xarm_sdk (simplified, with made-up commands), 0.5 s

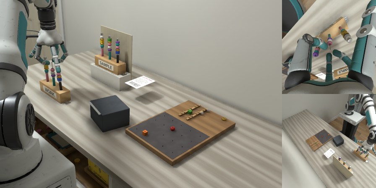R 464 517 149, 0 0 -100, 100 0 0, 21, tips 0 -19 132, 111 -36 131, 11 15 132, -11 15 133, -113 -37 129. Base. Camera -111 -565 622, 64 62 -46, 71 -70 3
arm.set_servo_cartesian([464.4, 517.1, 148.9, 180.0, -0.1, 90.0])
arm.set_gripper_position(115)
arm.move_thumb(0.0, -18.6, 132.3)
arm.move_index(110.9, -35.9, 131.1)
arm.move_middle(10.9, 15.1, 132.2)
arm.move_ring(-10.7, 15.4, 132.5)
arm.move_little(-112.6, -36.6, 129.2)
base.move(0.0, 0.0, 0.0)

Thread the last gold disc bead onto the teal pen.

arm.set_servo_cartesian([518.8, 417.2, 182.4, 179.6, 0.1, 84.5])
arm.set_gripper_position(113)
arm.move_index(113.1, -36.4, 128.9)
arm.move_middle(10.8, 15.1, 132.2)
arm.move_ring(-10.7, 15.6, 132.5)
arm.move_little(-112.6, -36.5, 129.2)
